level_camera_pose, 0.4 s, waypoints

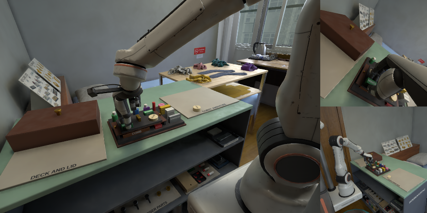R -152 344 563, 1 100 5, -41 -4 91, 17, tips 21 47 176, 34 85 178, 9 86 177, -15 60 80, -31 59 72. Base. Camera 419, -2 44 90, 100 5 0
R462586391501600505459496591017t500500500i500500500m500500500r500500500l500500500 B500500500

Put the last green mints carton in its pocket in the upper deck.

R462586391501600505459496591020t500499500i500502500m500502500l501499500
